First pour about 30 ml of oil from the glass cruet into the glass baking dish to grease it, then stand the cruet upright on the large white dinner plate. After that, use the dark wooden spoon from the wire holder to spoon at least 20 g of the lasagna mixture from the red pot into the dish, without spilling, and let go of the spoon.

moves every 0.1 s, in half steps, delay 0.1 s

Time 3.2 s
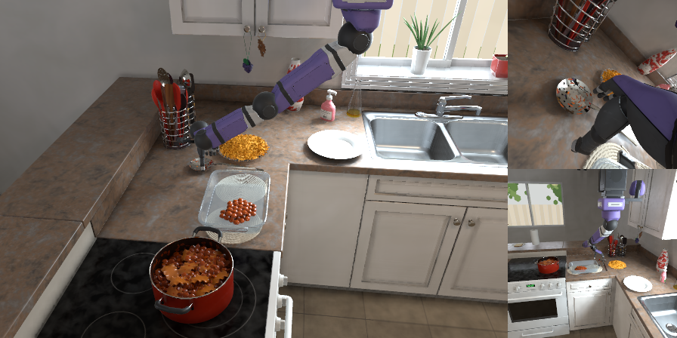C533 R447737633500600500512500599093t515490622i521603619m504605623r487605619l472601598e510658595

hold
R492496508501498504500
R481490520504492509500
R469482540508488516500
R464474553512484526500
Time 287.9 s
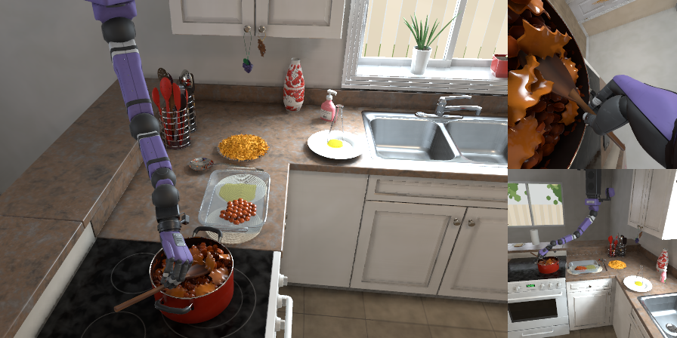C533 R441720451467582454573492432005t517537621i518556621m504558623r489555618l472555607e408664568

hold
hold
Rt506535480i498482492r501499500
hold
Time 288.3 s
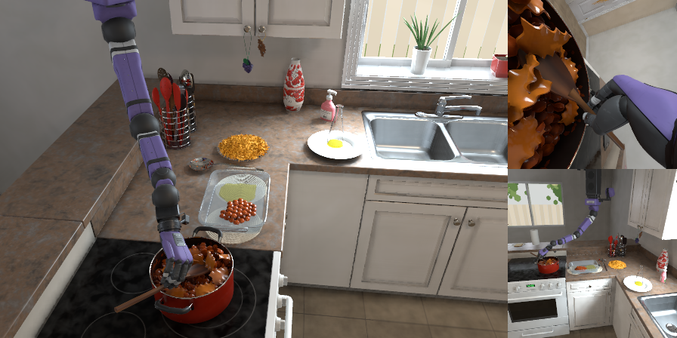C533 R441720451467582454573492432005t517537621i523556621m504558623r488555618l472555607e408664568

hold
R500498500500500500500i501483494r500499500
hold
hold
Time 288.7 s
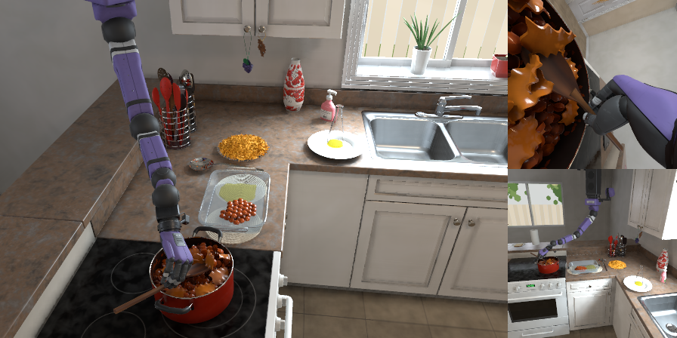C533 R441720451467582454573492432004t516537621i519556621m504557623r489555618l472555607e408664568

Rt505535480i494481492
Rt504531483i493484493m501488494
Rt503526487i495488495m501490495r500501501
Rt504529485i499489496m500489495
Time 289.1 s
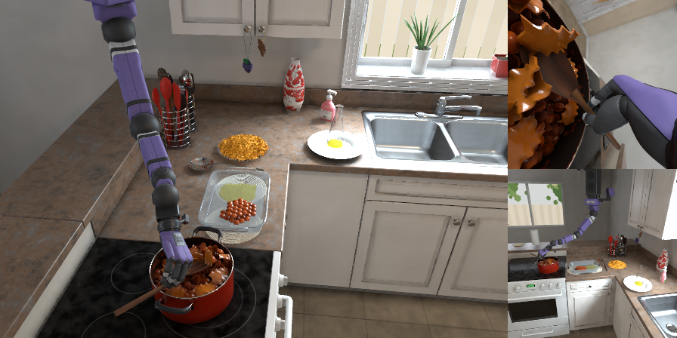C533 R441720451467582454573492432003t517537622i521554621m504556622r489554618l472555607e408664568

Rt505532482i500488495m500488494r500498499
Rt505533481i499486494r500496498
Rt505535480i499484494m501487494
Rt505534480m500487493r500499500
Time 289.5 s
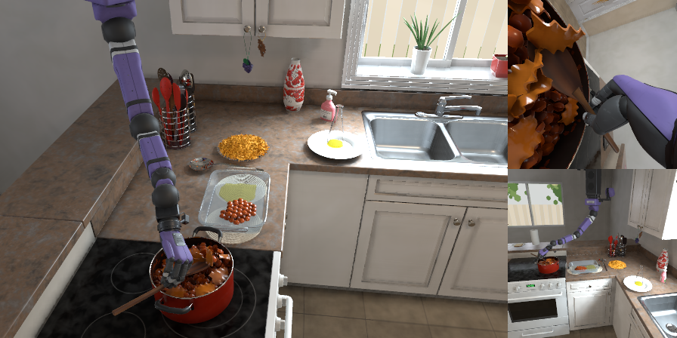C533 R441720451467582454573492432003t517538621i521555621m504556622r488553618l472555607e407664568

Rr500501501
hold
Rt504534480m503488494r499500500
Ri500485494r500498499
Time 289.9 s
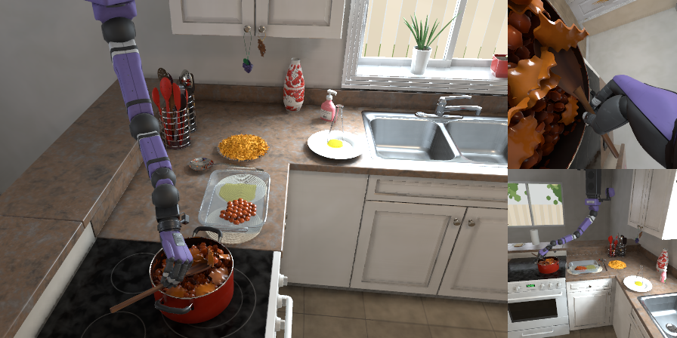C533 R441720451467582454573492432002t518538621i520555621m502555621r488553618l472555607e407664568

hold
Rt501527486i500489496m500491496r500499500
Rt501524488i499491497r500501500
Rt500524488
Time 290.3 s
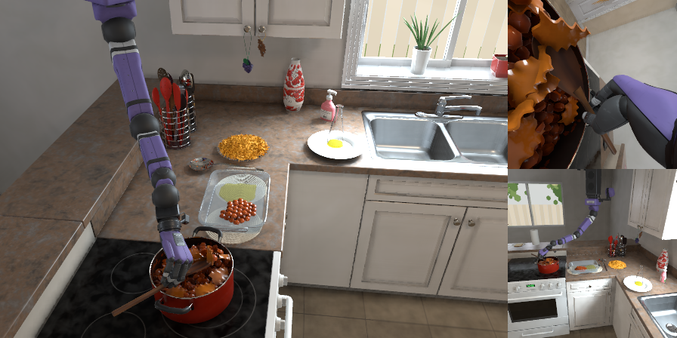C533 R441720451467582454573492432002t518538622i521554621m505556622r488551618l472555607e408664568

hold
hold
hold
hold
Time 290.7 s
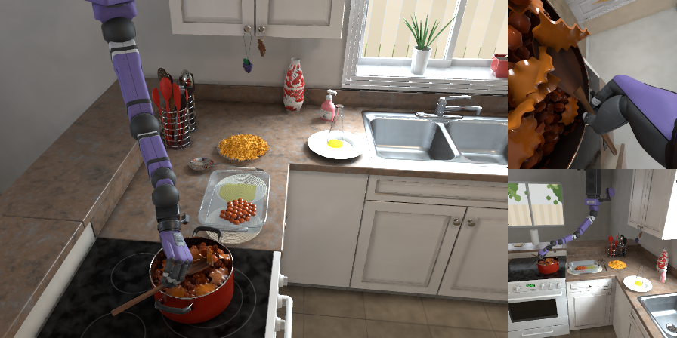C533 R441720451467582454573492432003t518538622i521555621m504556622r488552618l472555607e408664568

hold
hold
hold
Rt499524488r500501500
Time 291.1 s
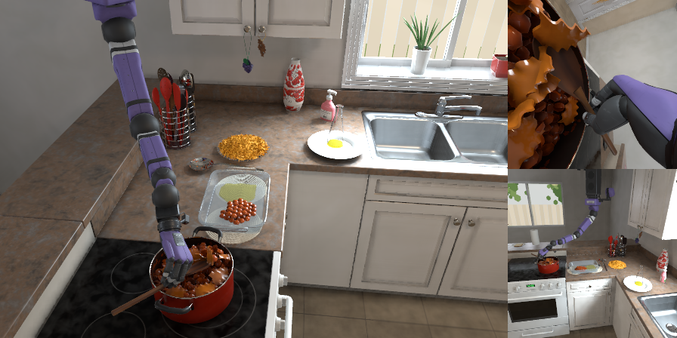C533 R441720451467582454573492432003t518538622i521555621m504556622r488552618l472555607e408664568

hold
hold
hold
hold
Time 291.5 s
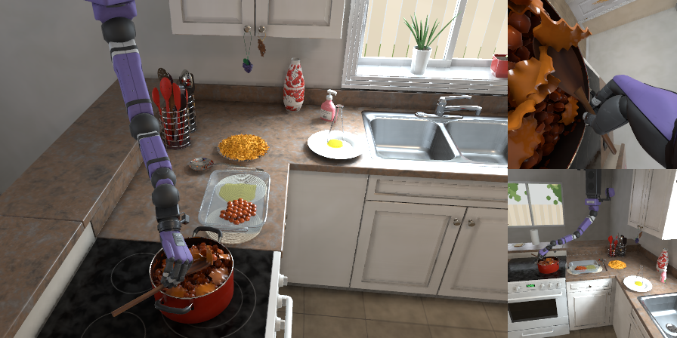C533 R441720451467582454573492432003t517538621i521555621m504556622r488553618l472555607e408664568

hold
hold
hold
Rt498524488r500501500
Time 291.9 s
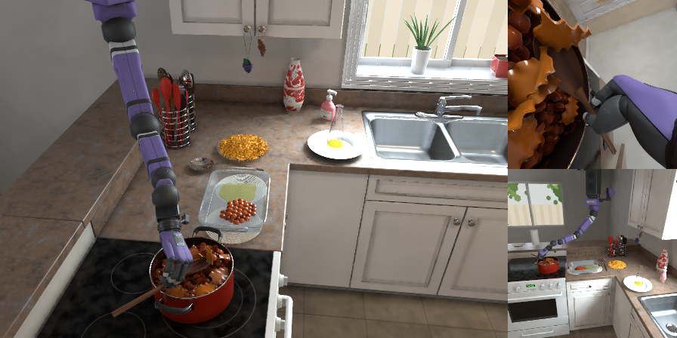C533 R441720451467582454573492432003t517538621i521555621m504556622r488553618l472555607e408664568

hold
hold
hold
hold
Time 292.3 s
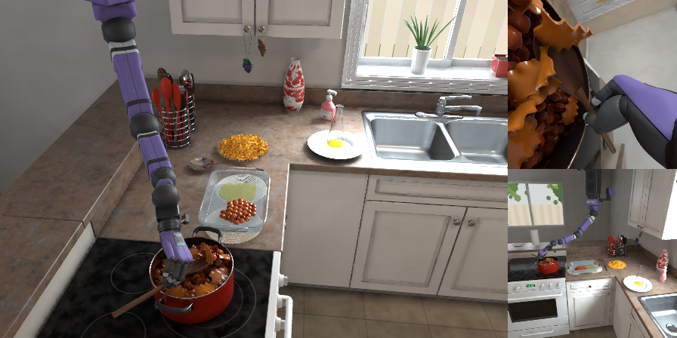C533 R441720451467582454573492432003t516538622i521555621m504556622r488554618l472555607e408664568

hold
hold
hold
hold
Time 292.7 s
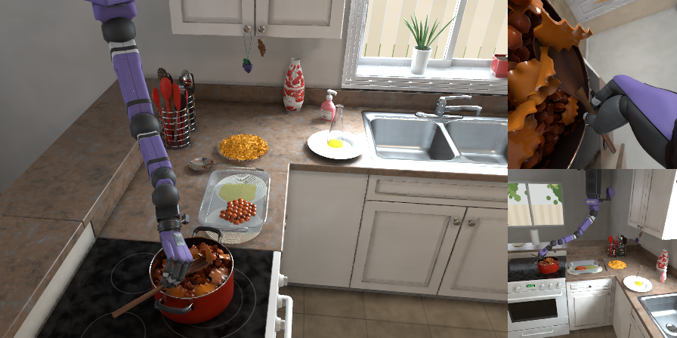C533 R441720451467582454573492432003t516538621i521555621m504556622r488554618l472555607e408664568

hold
hold
hold
Rt500524489i500490496m501488495l500497499
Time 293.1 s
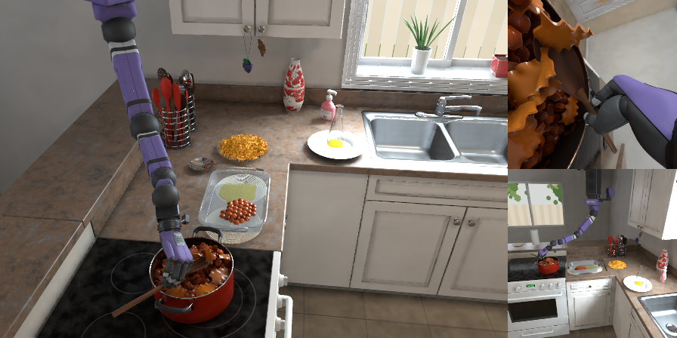C533 R441720451467582454573492432000t515540621i521554621m504556622r488555618l472555607e408664568

hold
hold
hold
hold
